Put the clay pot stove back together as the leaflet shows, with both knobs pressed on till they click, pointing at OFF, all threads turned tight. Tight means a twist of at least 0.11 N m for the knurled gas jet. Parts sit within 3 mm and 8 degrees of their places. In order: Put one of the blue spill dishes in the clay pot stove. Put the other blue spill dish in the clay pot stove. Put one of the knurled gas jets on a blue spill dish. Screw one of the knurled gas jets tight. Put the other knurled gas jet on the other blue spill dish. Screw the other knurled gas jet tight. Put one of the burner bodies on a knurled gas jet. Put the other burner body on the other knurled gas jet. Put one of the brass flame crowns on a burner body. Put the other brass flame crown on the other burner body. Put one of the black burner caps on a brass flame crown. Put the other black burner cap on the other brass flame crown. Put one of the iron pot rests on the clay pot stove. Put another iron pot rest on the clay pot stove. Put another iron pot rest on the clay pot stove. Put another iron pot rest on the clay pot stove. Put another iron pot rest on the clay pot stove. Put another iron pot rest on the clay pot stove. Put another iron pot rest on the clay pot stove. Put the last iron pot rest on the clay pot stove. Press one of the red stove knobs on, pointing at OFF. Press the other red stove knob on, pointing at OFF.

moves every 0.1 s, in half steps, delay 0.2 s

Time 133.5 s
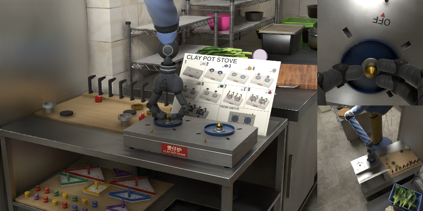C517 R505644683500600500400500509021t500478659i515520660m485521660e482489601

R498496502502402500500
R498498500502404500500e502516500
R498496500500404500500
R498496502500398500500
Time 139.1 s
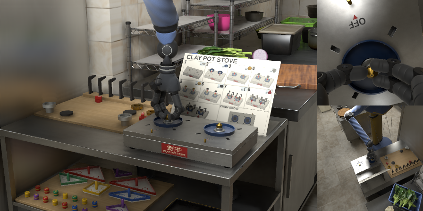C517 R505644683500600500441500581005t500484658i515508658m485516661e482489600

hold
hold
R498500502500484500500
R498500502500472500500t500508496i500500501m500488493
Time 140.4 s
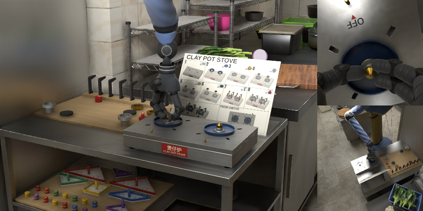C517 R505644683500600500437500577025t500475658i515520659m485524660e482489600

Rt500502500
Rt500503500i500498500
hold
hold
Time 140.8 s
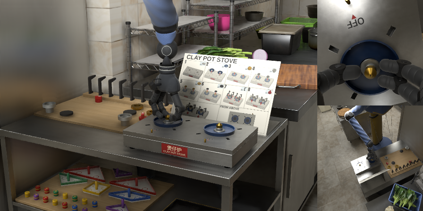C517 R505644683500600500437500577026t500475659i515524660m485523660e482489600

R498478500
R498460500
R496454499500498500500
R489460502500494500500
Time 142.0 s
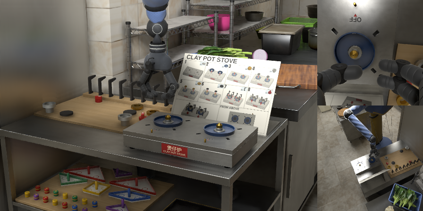C517 R496625691500600500413500549025t500475659i515523660m485523660e482484598

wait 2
Rt500497503i500502503m500502503
Rt500485513i500516513m500517513
Rt500463520i500541520m500541520
Rt500446516i500552516m500552515
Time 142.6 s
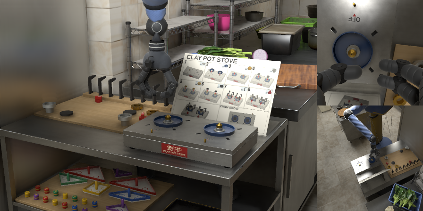C517 R495625691500600500413500549042t500467667i515532668m485532669e482484598

Rt500448505i500546506m500546505
Rt500468498m500526499
Rt500485496i500516497m500516497
hold
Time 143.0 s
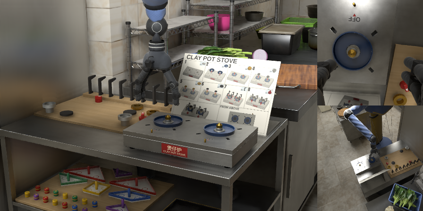C517 R496625691500600500413500549147t500413678i515582680m485582680e482484598

Rm500505499
R491500505t500508500i500492500m500491500
R479506517t500514500i500488500m500488500
R468510525t500513500i500489500m500489500
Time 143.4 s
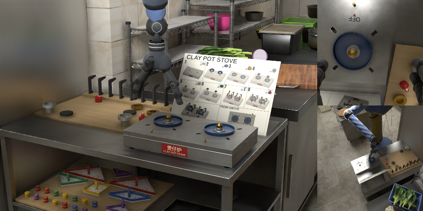C517 R495625692500600500413500549152t500410676i515588678m485588678e482484598

R465512529t500510500i500490499m500490499
R465512529t500506500i500490500m500489500
R463512531t500505500i500489500m500489500
R463512531t500505500i500489500m500488500
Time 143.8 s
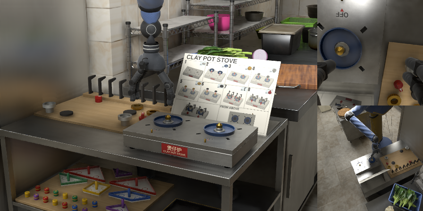C517 R488629698500600500413500549124t500425677i515572678m485572678e482490602

R463512531t500507500i500489500m500489500
R463512529t500508500i500489500m500489500
R463514529t500508500i500489500m500488500
R463514531t500508500i500489500m500488500
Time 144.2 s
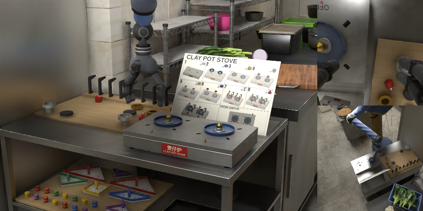C517 R481632705500600500413500549104t500433677i515560678m485559678e482498608

R462514533t500508500i500489500m500489500
R463512531t500509500i500495500m500495500
R463514529t500509500i500495500m500496500
R463516529t500509500
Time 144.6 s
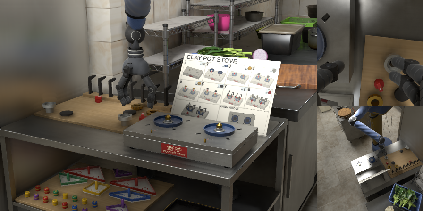C517 R473636712500600500413500549082t500442677i515548678m485546678e482505614

R465518529t500499500i500499500m500499500
R465518529t500504499i500494499m500495499
R467520527t500503500i500499500m500499500e492530535
R473522520t500505500e493524531
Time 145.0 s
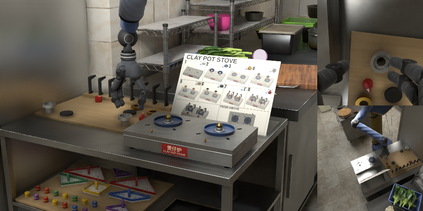C517 R465641720500600500413500549072t500449677i515544678m485543678e480513620

R484520512i500499500m500500501e493524519
R491514503t500502500i500501500m500501500
R496504499t500502500
hold
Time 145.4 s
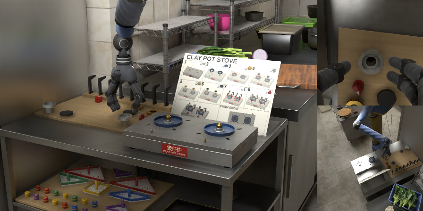C517 R462645722500600500413500549068t500453677i515544678m485544678e479517624

hold
hold
R498516498t500505500i500495500m500495500
R501534496
R499534496t500505500i500495500m500495500
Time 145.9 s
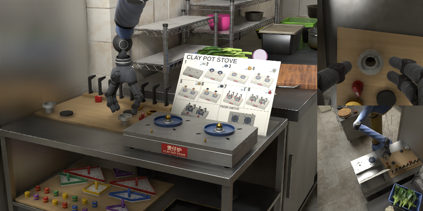C517 R462647722500600500413500549066t500455677i515544678m485544678e479518624

R498522498t500505500i500495500m500495500
R498510500t500505500i500495500m500495500
Rt500505500i500495500m500495500
Rt500505500i500495500m500495500
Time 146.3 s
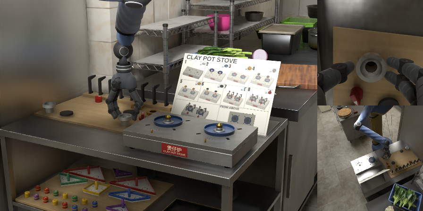C517 R462653722500600500413500549054t500461677i515538678m485537678e478521625

Rt500504499i500497499m500497499
Rt500511497i500492498m500492498
Rt500519494i500486496m500486496
R498492498t500520494i500485496m500485496
R501472496t500520494i500484496m500484496
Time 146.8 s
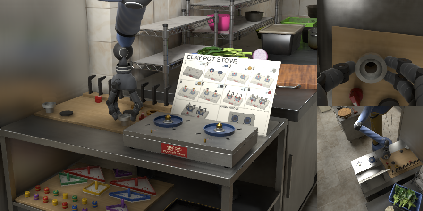C517 R462653722500600500413500549050t500463677i515536678m485536678e478521625

R510450489
R533432473
R558426454
R581434438
